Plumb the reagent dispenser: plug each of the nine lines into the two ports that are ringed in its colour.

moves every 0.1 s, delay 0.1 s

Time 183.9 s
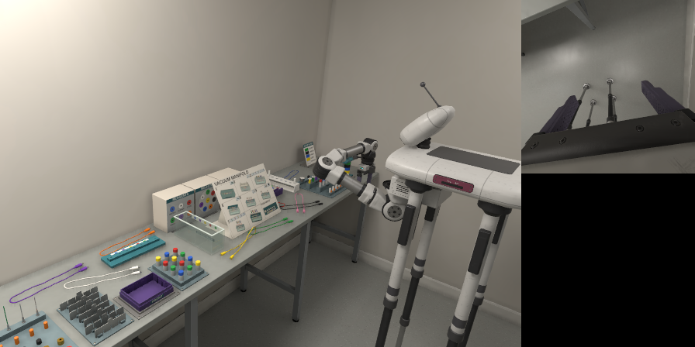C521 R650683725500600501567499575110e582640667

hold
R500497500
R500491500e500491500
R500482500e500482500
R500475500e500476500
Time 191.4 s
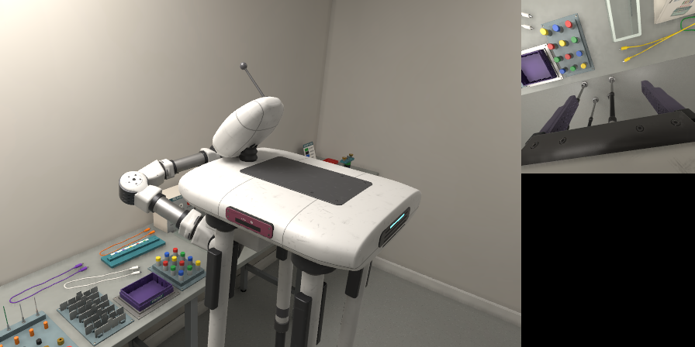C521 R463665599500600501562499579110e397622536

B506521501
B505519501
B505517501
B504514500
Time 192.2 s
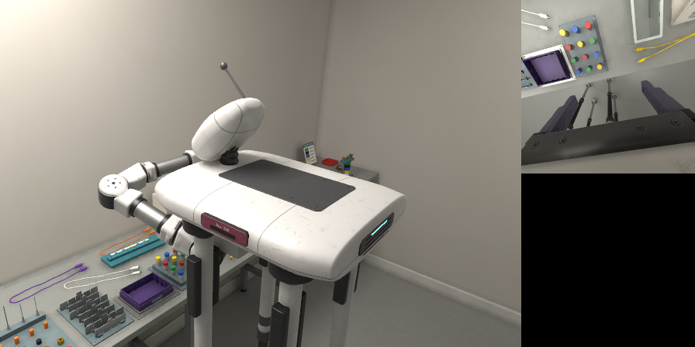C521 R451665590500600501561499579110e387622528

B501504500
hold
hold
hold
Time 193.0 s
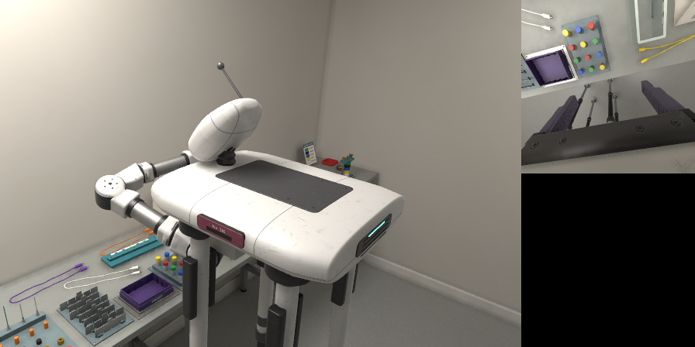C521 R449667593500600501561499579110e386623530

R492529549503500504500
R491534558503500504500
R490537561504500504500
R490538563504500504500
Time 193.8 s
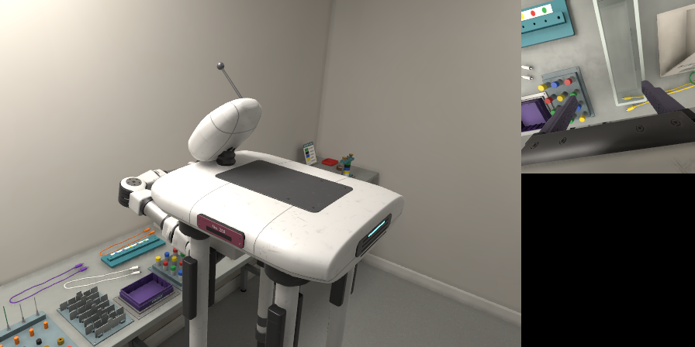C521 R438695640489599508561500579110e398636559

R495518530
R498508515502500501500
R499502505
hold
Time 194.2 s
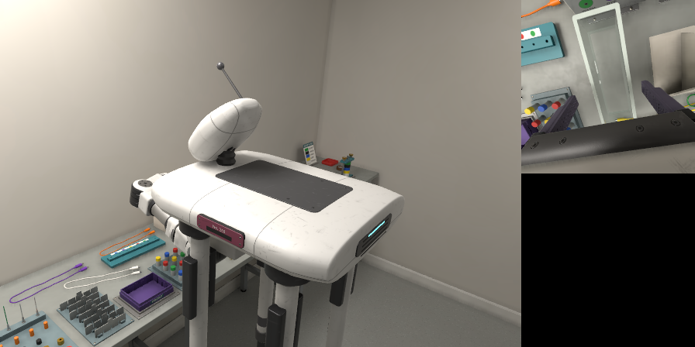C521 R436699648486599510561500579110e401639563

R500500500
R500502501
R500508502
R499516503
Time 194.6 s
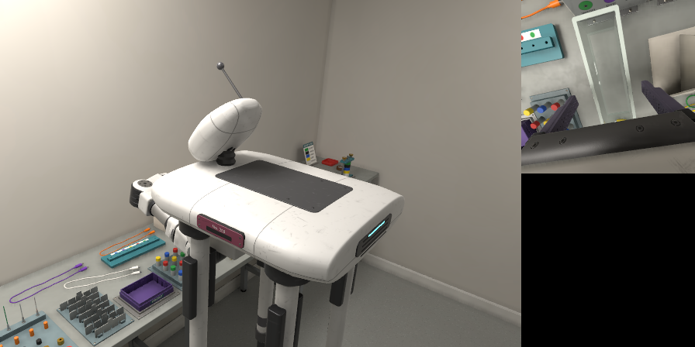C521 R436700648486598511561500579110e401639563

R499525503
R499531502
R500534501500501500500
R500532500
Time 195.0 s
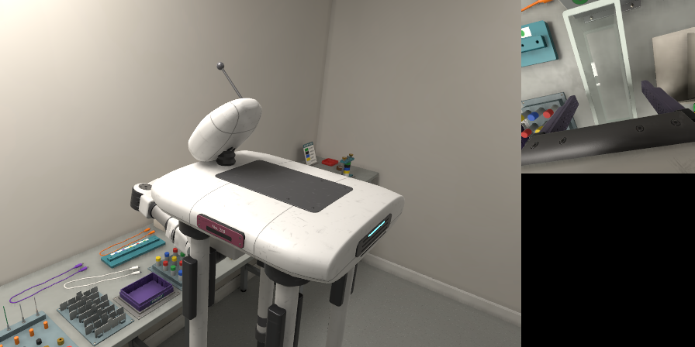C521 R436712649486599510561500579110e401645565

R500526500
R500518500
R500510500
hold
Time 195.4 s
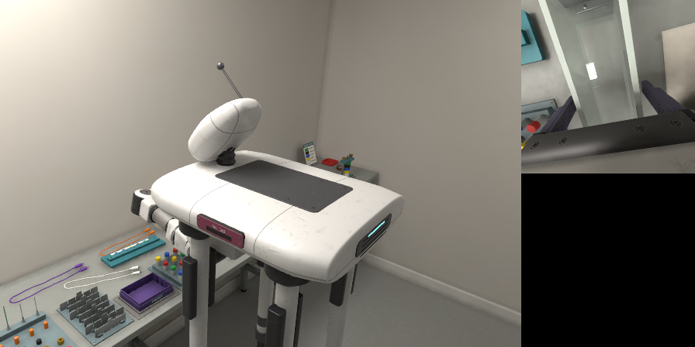C521 R436720649486599510561500579110e401649565

hold
R500499500500500500460
R500499500500500500460
R500499500500500500460
hold
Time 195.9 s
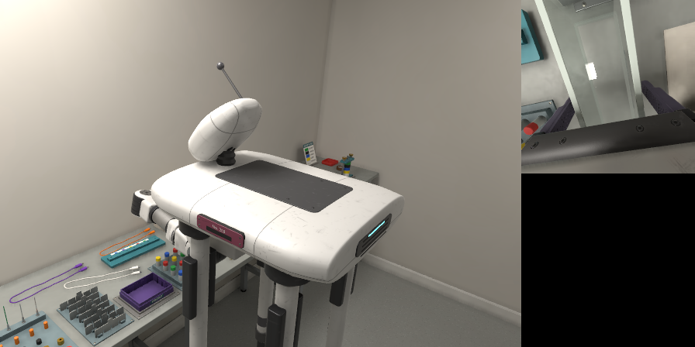C521 R436720649486599510561500579108e401649565

R500500500500500500460
R500500500500500500460
R500500499500500500490
R500500499500500500490
R500500499500500500490
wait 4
R500496500
R500492499
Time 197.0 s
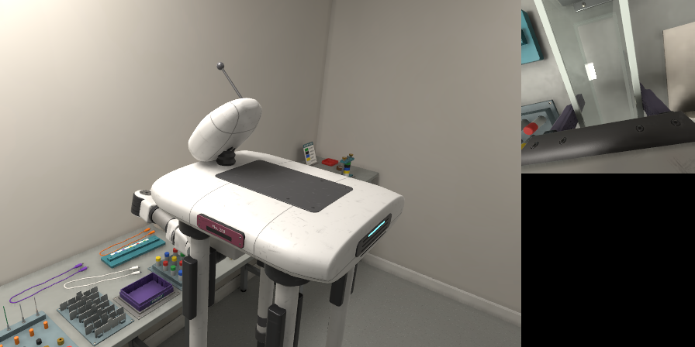C521 R436720649487599511561500579086e401649565

R501486495
R502481488
R505480479
R506485470
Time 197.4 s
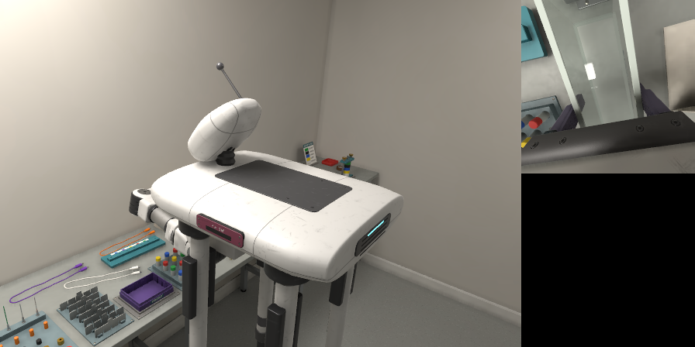C521 R437717645487599511561500579086e399646562

R507485463
R508487460
R509490459
R509493459
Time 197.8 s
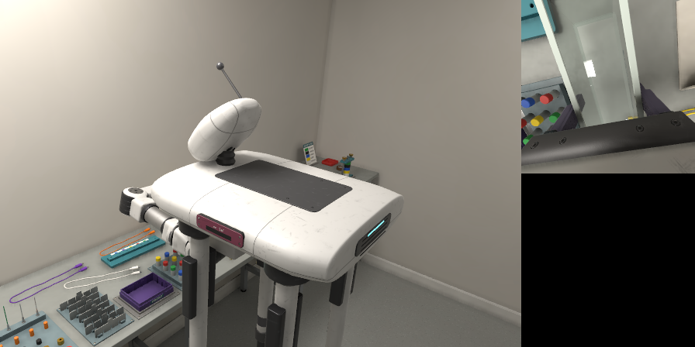C521 R440715629486598511561500579086e393643554

R508494461
R507496463
R506500471
R505504480
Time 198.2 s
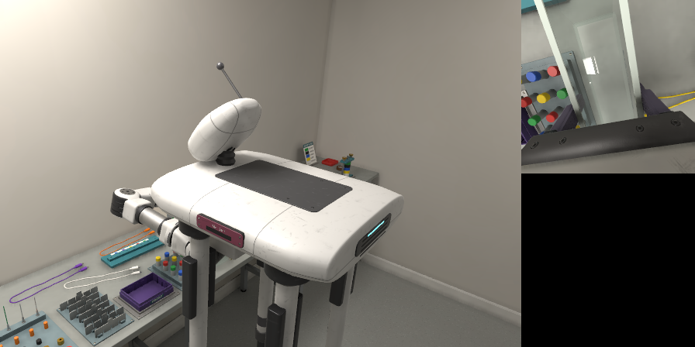C521 R444716615486598510561500579086e389641547

R503507490
R502507495
R501503498
R501499499
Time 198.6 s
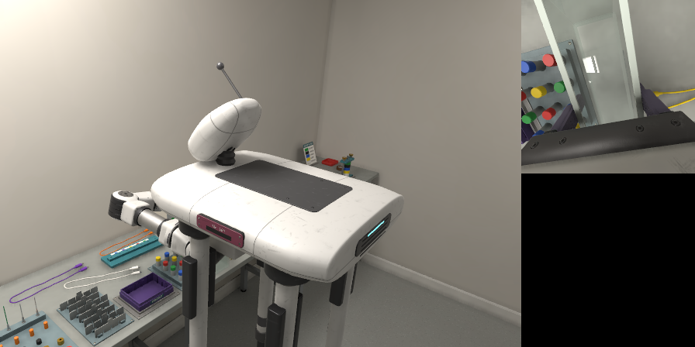C521 R445721612486599510562500579086e388643547

R500496500501499500500
hold
hold
R500500500500500500516
hold
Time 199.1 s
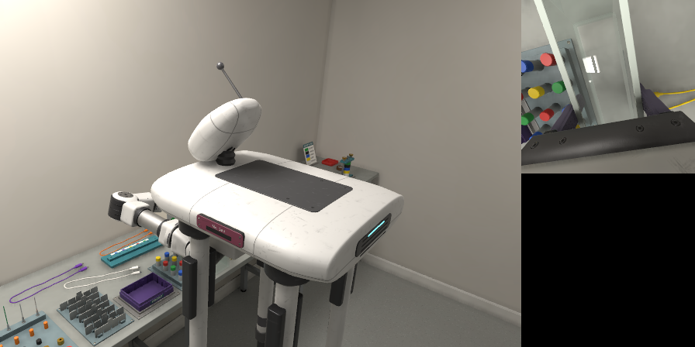C521 R445721612487598511561499579086e388644547

hold
hold
hold
hold
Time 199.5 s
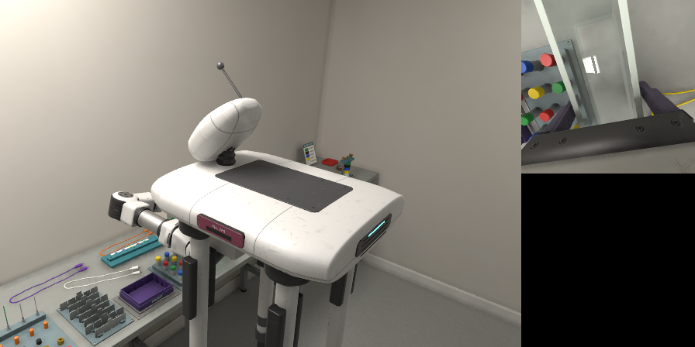C521 R445721612487598511561499579102e388644547

R500499499
R500491500
R500480500e500494498
R500467500
R500459500
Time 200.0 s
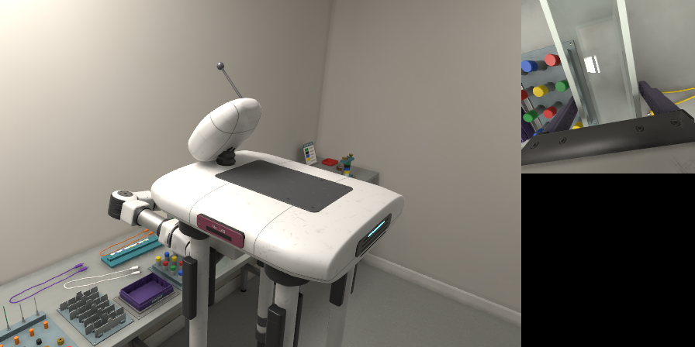C521 R445715612487598511561499579102e388641545

R499462501
R499472501
R500485500
hold
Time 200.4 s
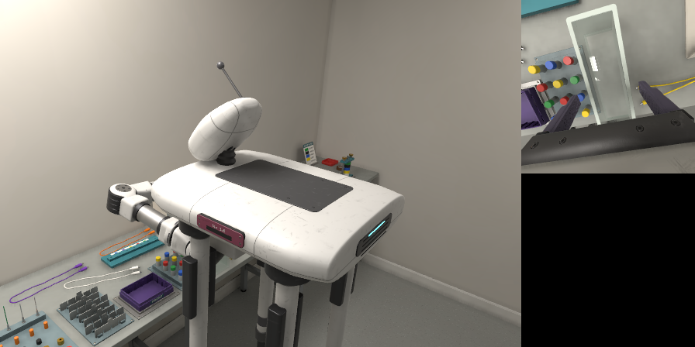C521 R445701612487598511561499579102e388634544

hold
hold
R494500499500493501460
R486500497500485501460
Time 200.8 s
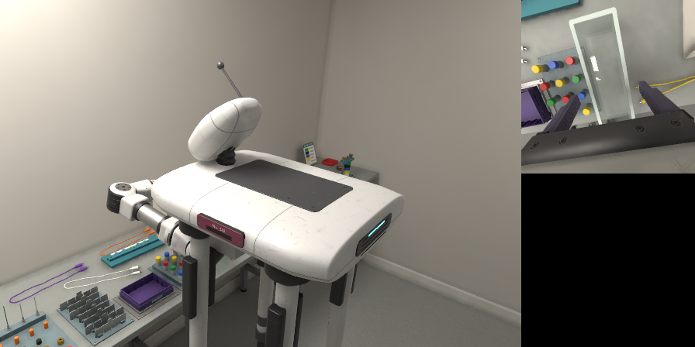C521 R445701612486598511561500580102e388634544

R475500495500473501460
R466500493500463501500
R459500492501455502460
R457500491500452502460
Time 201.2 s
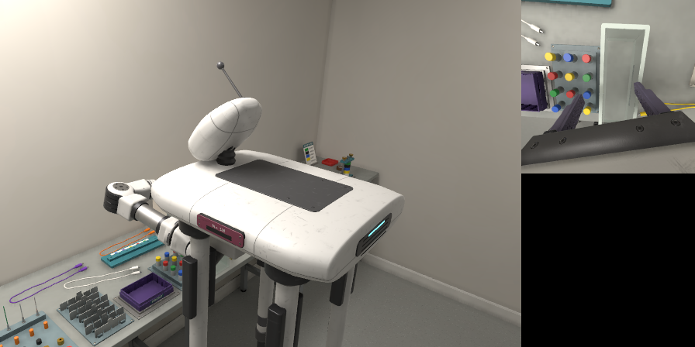C521 R434701609482598504522500598072e386632538

R456500491500451502464
R456499491500451502500
R456500491500451502500
R456500491499451501500
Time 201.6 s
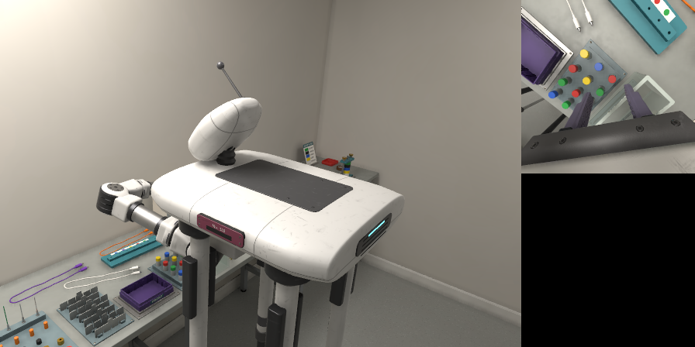C521 R416701604482598491454500589041e384630531

R456500491500451501500
R456500491500451501500
R456500491500451501500
R456500491500451501500
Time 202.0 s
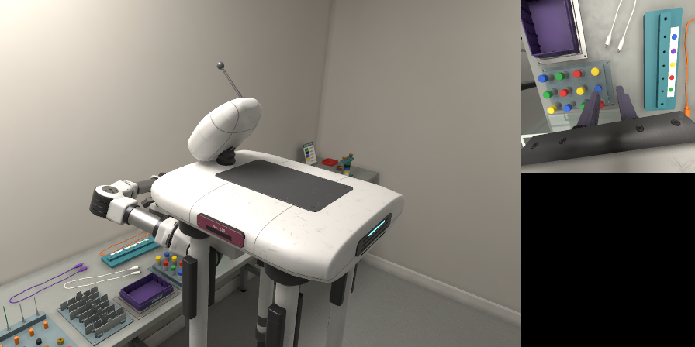C521 R395701599494598480404500529029e382630524

R457501491500451501500
R457500491500451501500
R456500491500451501500
R456500491500452501500
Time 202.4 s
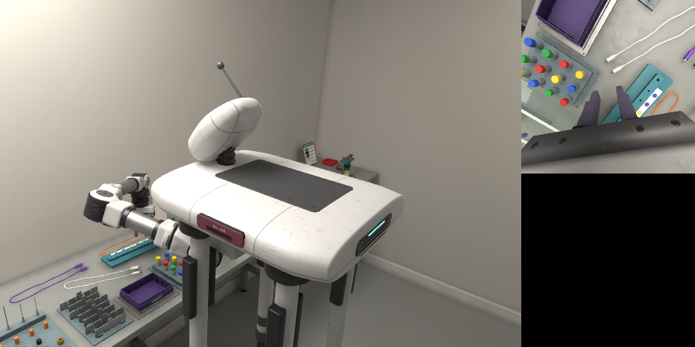C521 R380701595506598480405500468029e380631517

R456501491500452500500
R457502491500451500500
R458505491499451500500
R459508491499451499500
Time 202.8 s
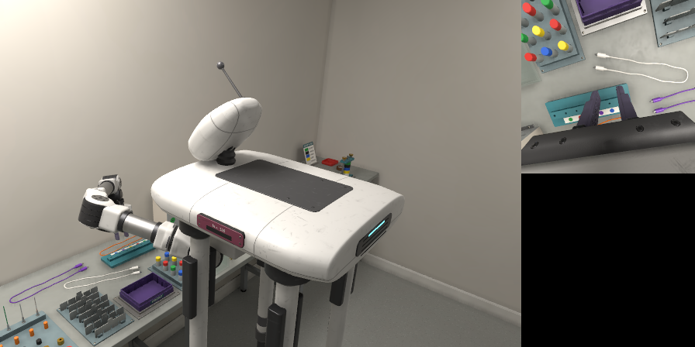C521 R362701590519598489449500414029e379633512

R460513491499452497500
R461517492499452496500
R461520492500452496500
R462521493501452497500
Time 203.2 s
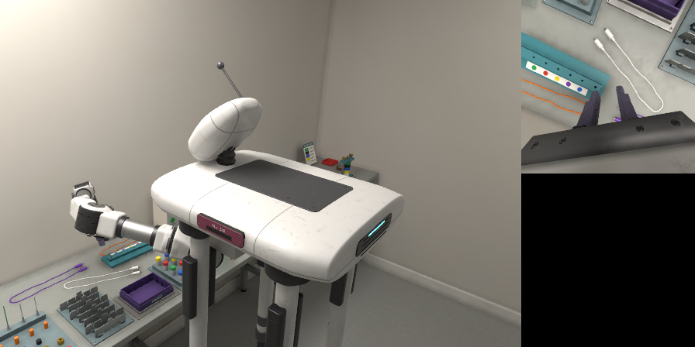C521 R345707586527596504516500401029e378639508

R464519493501454497500
R467518493502458497500
R474513495502468498500
R483509496502478499500
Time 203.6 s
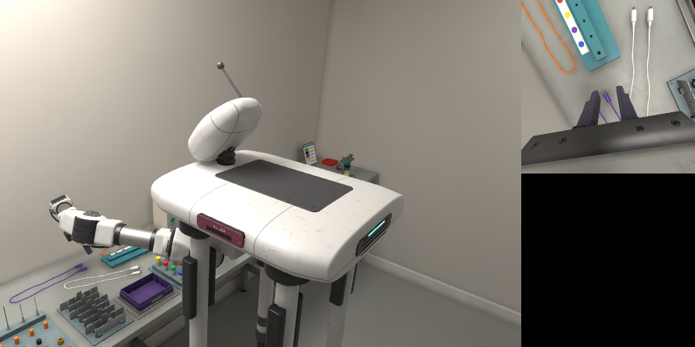C521 R331714582523594523571500429029e377644502

R492504499501489500500
hold
hold
hold
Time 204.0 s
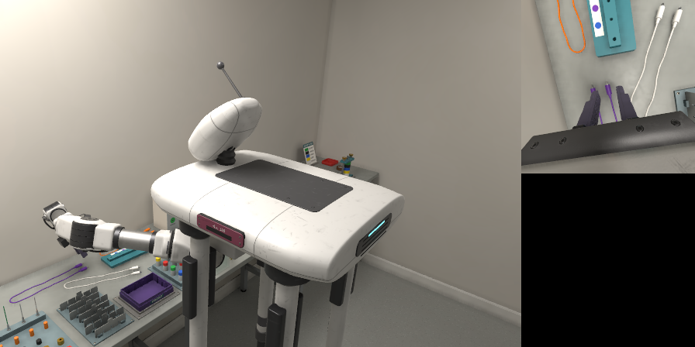C521 R328716581520594527580500440029e377645501

R499507500504500497500
R499515501508499493500
R499527501513499488500
R500532503517499486500
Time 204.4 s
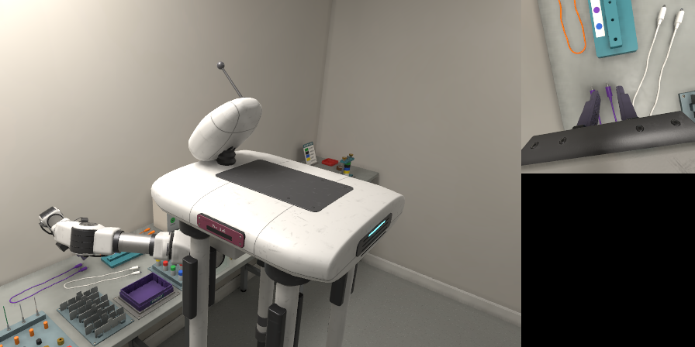C521 R327721581528588537581500441029e376653500

R500530502515499488500
R500521502511499492500
R500510501
R500503501502500499500
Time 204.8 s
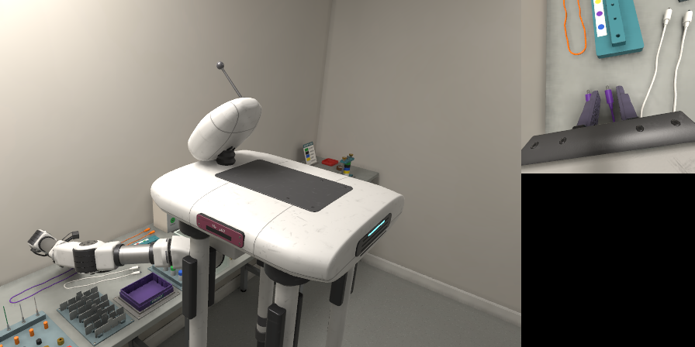C521 R327731582537577552581500442029e377666501

hold
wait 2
R500501499
R500503499
R500504500
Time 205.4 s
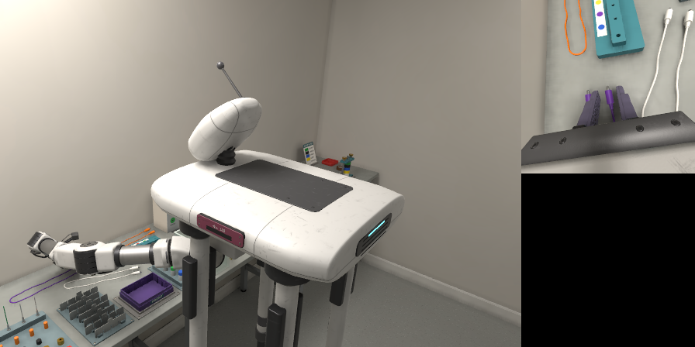C521 R327731582537577552581500442029e377667501

R500504501500500499500
R500504500
R500504500
R500503500
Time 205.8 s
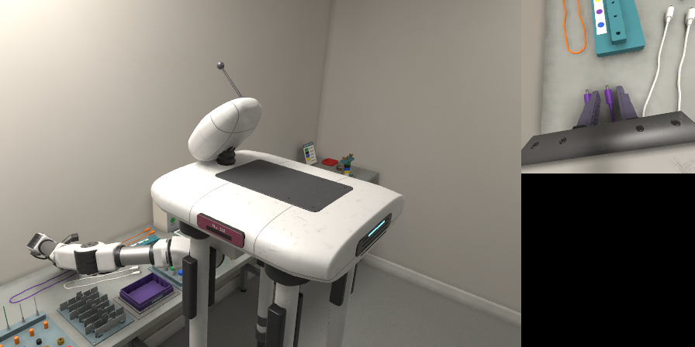C521 R327733582538576552581500442029e377668502

R500503500
R500504500
R501504500
R500500500
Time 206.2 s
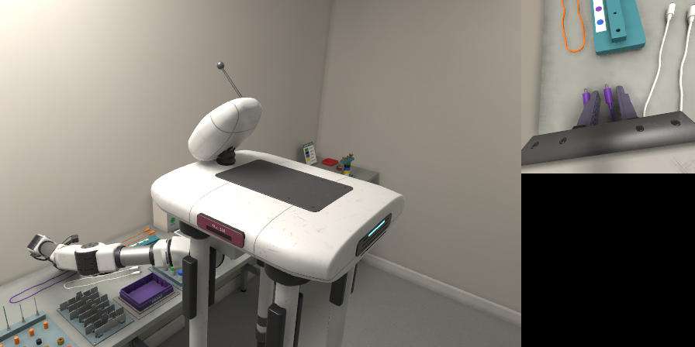C521 R327734582538576552581500442029e377668502

hold
hold
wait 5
R499500499500499501500
R499501499
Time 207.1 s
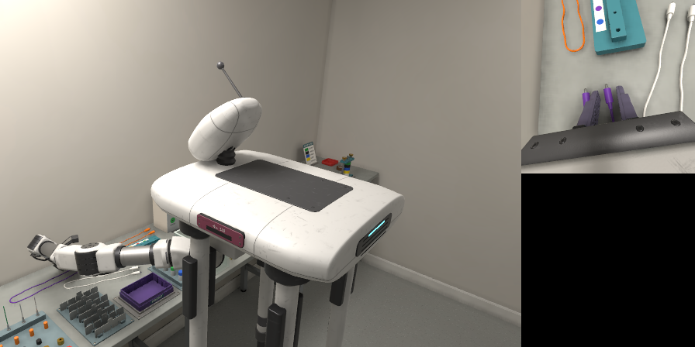C521 R327734582537577552581500442029e377668502

R500502499500500500500
hold
R500502500500500500471
hold
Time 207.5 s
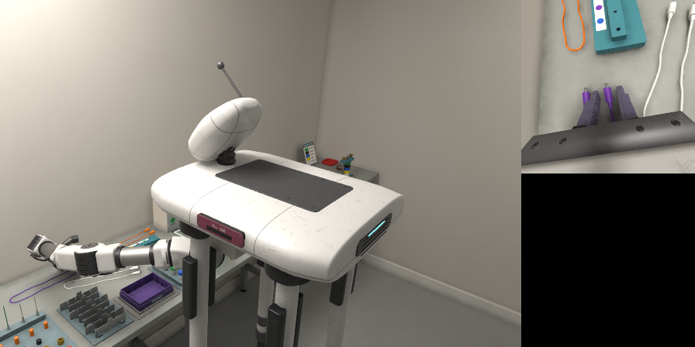C521 R327734582537577553582501442029e377668501

hold
hold
hold
hold
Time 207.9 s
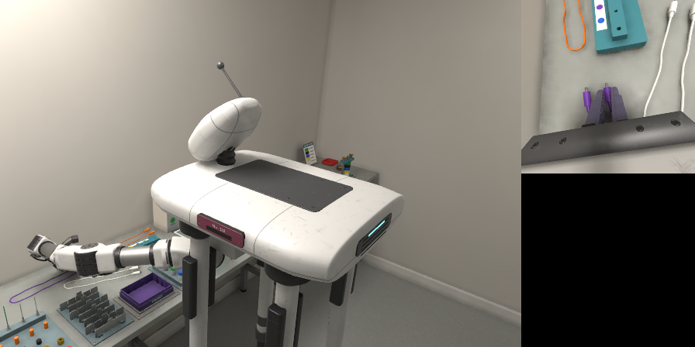C521 R326734582536577553582501442011e377668501

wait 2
R501496499
R501488499499501500500
R503475496499505500500
R508466490499511500500
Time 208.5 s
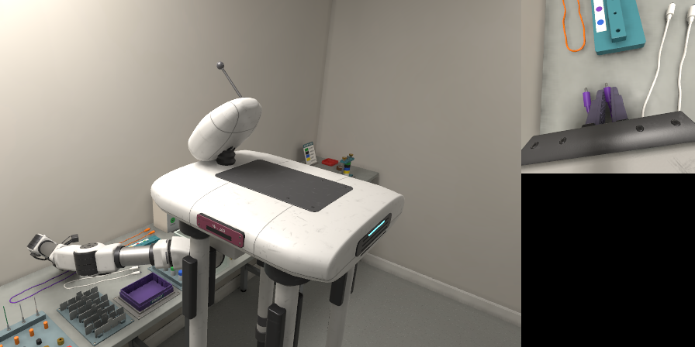C521 R327729581538577551580500440010e377665500

R517463478499522501500
R525463467499533501500
R532464459499542502500
R535464455499547502500
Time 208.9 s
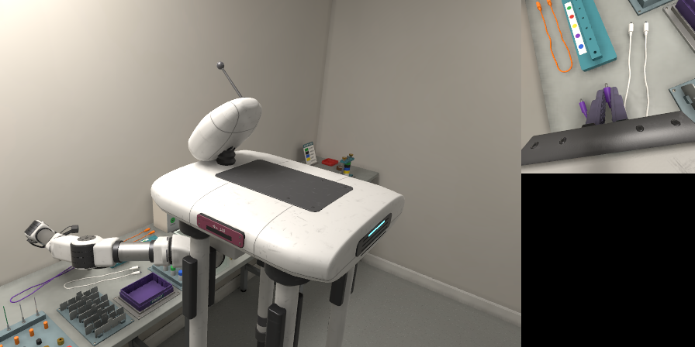C521 R337714570553579530549501413011e376656497

R537465452499549502500
R536465452499549503500
R533466456500549503500e507455483
R527468463501549503500e510445492
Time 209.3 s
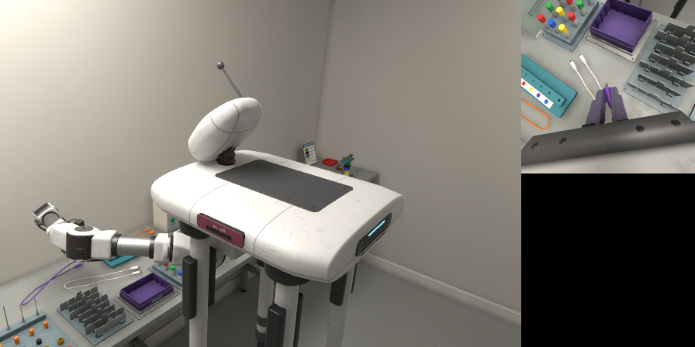C521 R351702553556582495490500400011e378641489

R509473481502549503500e509456508
R489478502503550504500
R469484525505550505500
R456488539507549505500
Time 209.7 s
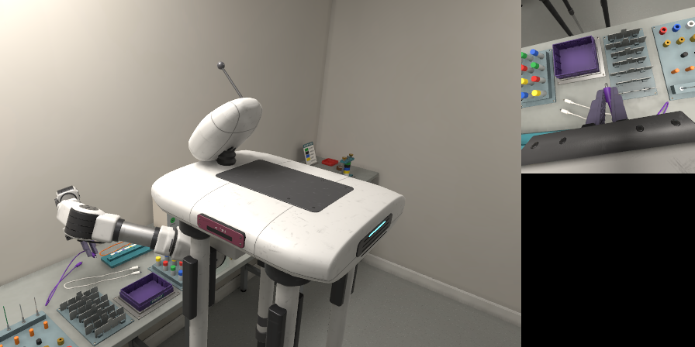C521 R353692549535586464428500430011e380629498

R450489545509549503500
R448489545509549502500
R449488544509548501500
R452485542508547500500
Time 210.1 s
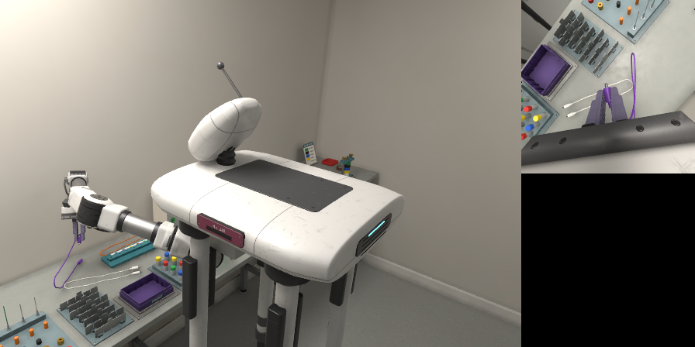C521 R332687565504592461400501492011e380631516

R460475534504543500500
R469462524500538501500
R478447515496532503500
R485437509493527506500
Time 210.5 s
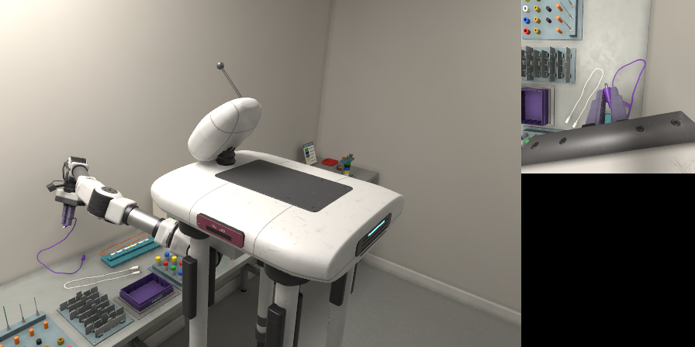C521 R316671577480593468415500553011e384627527

R489432505492524508500
R490432504492524508500
R490432503493524508500
R491432503493524509500
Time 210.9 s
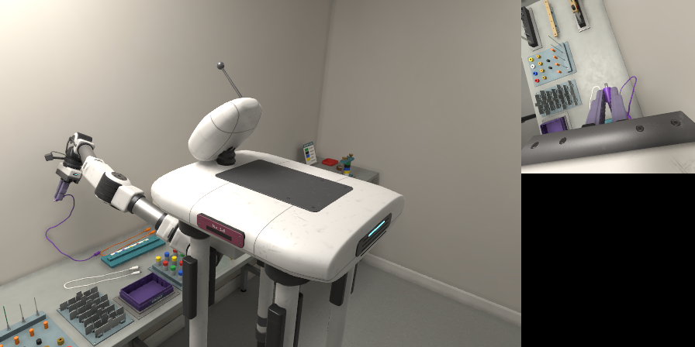C521 R312643579459585468438500579011e390614529

R491431503494523510500e511477492
R491432504495523511500e505486489
R491432504497524511500e500492488
R491432503497524511500e500495489
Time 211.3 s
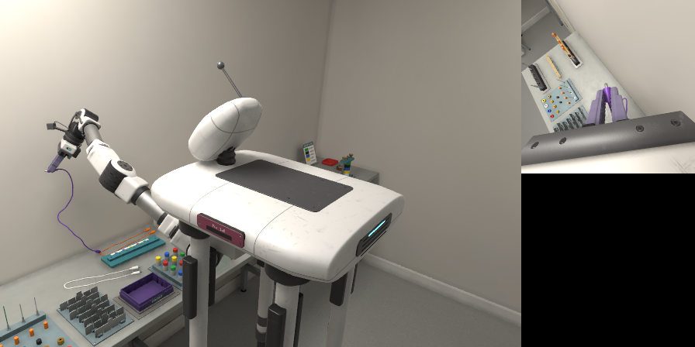C521 R309618580440577477464500593011e393607526

R491432502498524511500e500496492
R491432503499524512500e501496495
R492432503501523512500e503495498
R495432503502523512500e507489500
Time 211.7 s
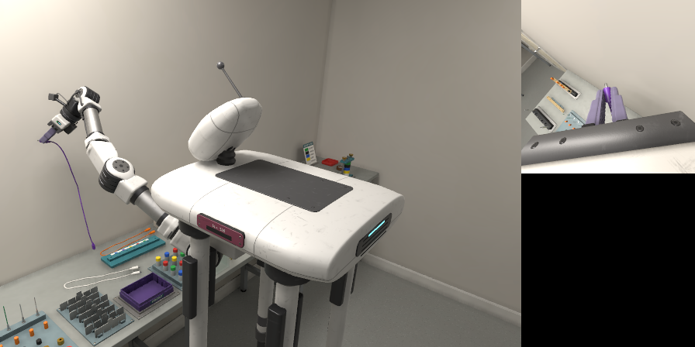C521 R305586581423564501502500600011e394605524

R501433504502523511500e511486501
R508435505503523511500e511488505
R516445505503520509500e508493503
R523458506503517507500e502498499
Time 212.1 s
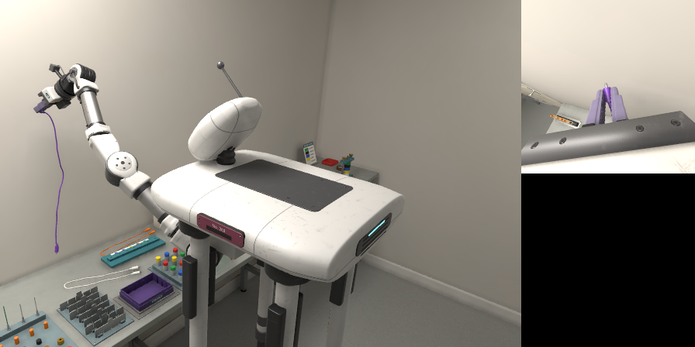C521 R307563582419553525530500595011e398599526

R532474507502512505500e492506491
R541489507502508502500e486513487
R549498507501506501500e485515486
R557502508500506500500e488513490
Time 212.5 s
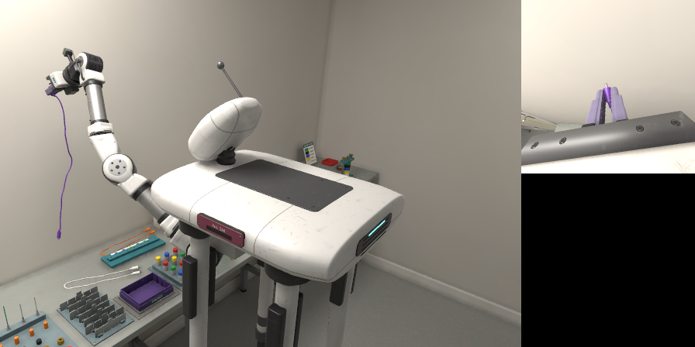C521 R322553585421546539544500590011e394603521

R563503509500505499500e492510495
R567503510500505499500e496506500
R568503510500505499500e499502504
R568503510500505499500e502499507
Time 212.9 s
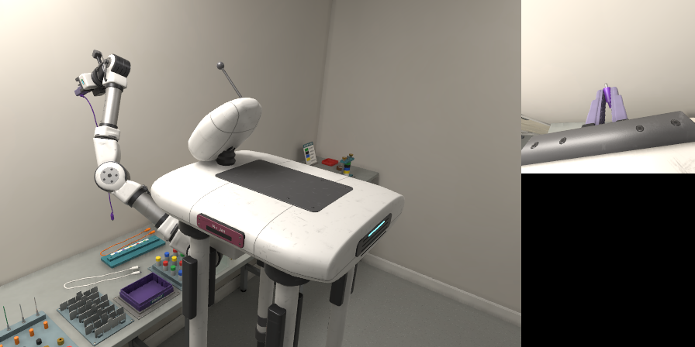C521 R351554591424545546552501586011e392606520

R566502510500505499500e505497510
R562503509500505499500
R556503508500505499500e508491504
R549502507500505500500e508489500
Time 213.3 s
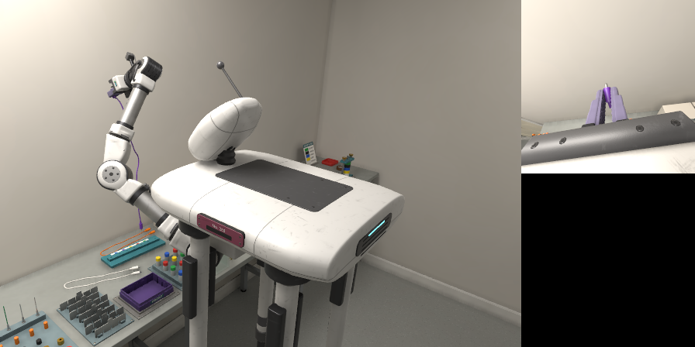C521 R376555596427545551558500582011e394604523

R540502505
R534501505500503499500
R525501504
R518500503e506492499
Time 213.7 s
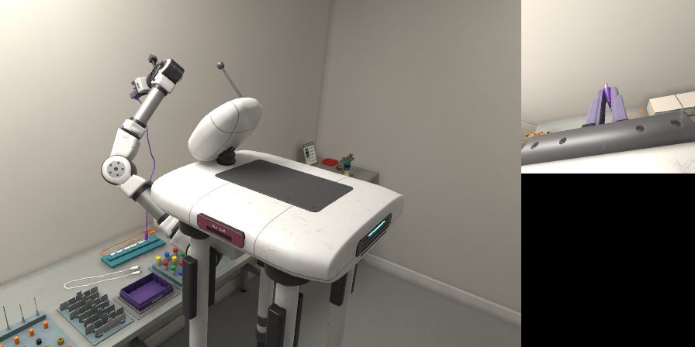C521 R390555598429545554561500579011e397601525

R511500501
R506500500
hold
R500500501
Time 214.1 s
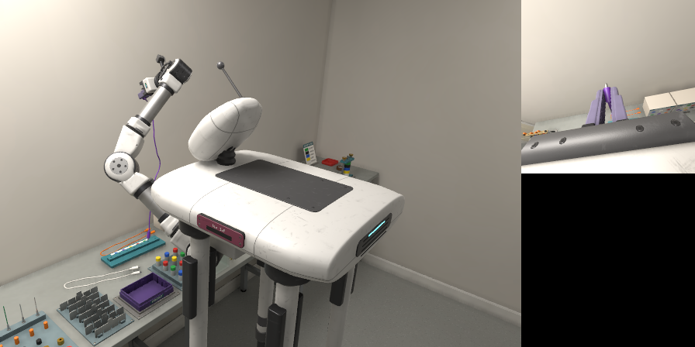C521 R394555599430546554561500579011e398599524

hold
hold
hold
hold
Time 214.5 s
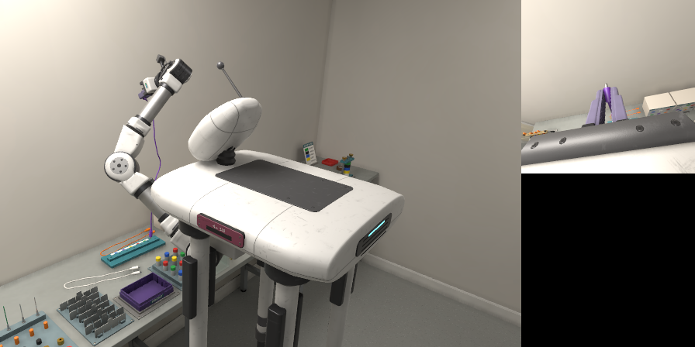C521 R394555599430546554561500579011e398599524

hold
hold
hold
hold
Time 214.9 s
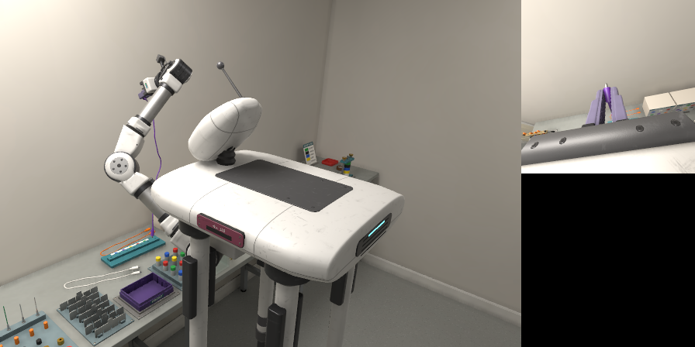C521 R394555599430546554561500579011e398599524

hold
B500497500
B500491500
B500485500
